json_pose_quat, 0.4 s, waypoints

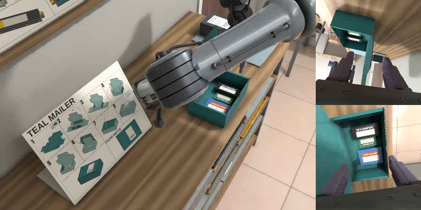R 297 -45 1053, 1 1 -100, -100 -4 -1, 83. L 378 208 1051, 1 -77 -64, 100 4 -3, 60. Base. Camera -25 941 1872, 38 -58 -72, -84 -55 -1
{"right": {"position": [0.297, -0.045, 1.053], "rotation": [0.007, -0.721, 0.693, -0.003], "gripper": 0.083}, "left": {"position": [0.378, 0.208, 1.051], "rotation": [0.297, 0.621, 0.658, -0.305], "gripper": 0.060}, "base": [0.000, 0.000, 0.000]}

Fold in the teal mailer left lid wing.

{"right": {"position": [0.314, -0.040, 1.151], "rotation": [-0.006, -0.721, 0.692, 0.004], "gripper": 0.045}, "left": {"position": [0.453, 0.179, 1.042], "rotation": [0.338, 0.600, 0.637, -0.347]}}
